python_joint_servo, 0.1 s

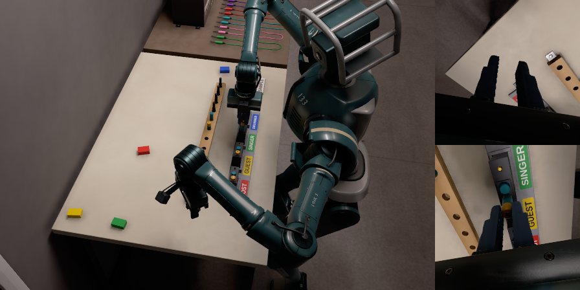R joints 130 13 -112 120 -59 64 1, 298 -10 1000, 0 -1 -100, -100 -1 0, 13. L joints 111 80 -91 107 -81 107 -116, 382 409 1055, 1 0 -100, 58 -82 1, 23. Torso joints 368. Base. Camera 217 989 1995, 11 -65 -75, -98 -18 1
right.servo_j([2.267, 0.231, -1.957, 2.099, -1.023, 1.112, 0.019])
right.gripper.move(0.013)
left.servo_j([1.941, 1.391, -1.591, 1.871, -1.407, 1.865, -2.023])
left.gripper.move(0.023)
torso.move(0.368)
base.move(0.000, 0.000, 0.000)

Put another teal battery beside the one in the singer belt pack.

right.servo_j([2.254, 0.210, -1.999, 2.111, -1.056, 1.062, 0.034])
right.gripper.move(0.000)
left.servo_j([1.941, 1.391, -1.591, 1.870, -1.406, 1.865, -2.022])
